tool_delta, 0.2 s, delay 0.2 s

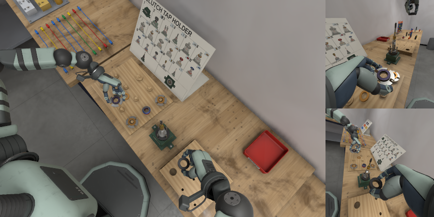R 48 577 61, -44 90 4, 9 0 100, 17, tips 12 20 104, 13 60 105, 5 38 53, -8 37 47. L -218 728 340, 9 70 -71, -99 1 -12, 35, tips 11 -6 104, 12 -71 105, 6 -37 53, -9 -37 47. Base. Camera 847, -3 93 38, 100 3 0

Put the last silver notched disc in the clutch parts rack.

R499500500500500500485t503520494i503480494m500500500r500500500 L457502541500500500485t501483498i502516498m500500500r500500500 B500500500
